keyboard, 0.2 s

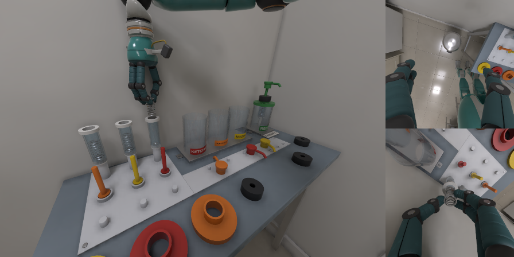R -126 73 382, 1 100 0, -33 0 -94, 15, tips 0 -17 145, 12 16 147, -12 15 147. L -475 -77 -24, 0 100 0, 71 0 70, 126, tips 0 75 145, 12 -74 147, -12 -74 147. Base. Head -45 24. Camera 292, 0 41 91, 100 0 0

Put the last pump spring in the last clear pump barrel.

R> f5 x14
